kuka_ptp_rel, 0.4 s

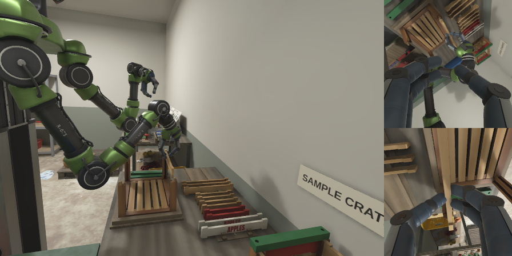R joints -25 19 118 -5 -100 -153, 515 6 192, -9 22 -97, -100 -1 9, 3, tips 0 -10 144, 12 10 146, -12 10 146. L joints 35 40 136 85 -105 -161, 446 245 475, 17 -61 -77, 74 -44 51, 18, tips 0 18 146, 12 -17 146, -12 -17 147. Torso joints 619. Base. Camera 393 -850 490, 26 95 -18, 97 -25 6

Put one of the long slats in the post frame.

R: PTP_REL {A1 -0.59, A2 -0.60, A3 -1.11, A4 -1.25, A5 1.26, A6 -0.56}
R: GRIP(0.0)
L: GRIP(18.1)
